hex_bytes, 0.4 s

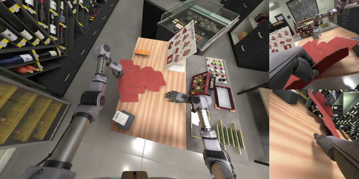R 363 770 220, 0 100 0, -83 0 55, 29, tips 55 104 74, 30 143 97, 5 154 102, -20 144 98, -44 122 85. L -129 625 385, 0 97 -26, -100 0 -3, 0, tips 15 -38 124, 21 -51 126, 5 -51 125, -11 -49 121, -28 -48 109. Base. Head 0 66. Camera 1652, 0 91 41, 100 0 0

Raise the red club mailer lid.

824795801800800800B2080080080080080080080080080080080080080080080085D7B9814800800800FFF800800800800800800800800800800800800800800800844838800800800
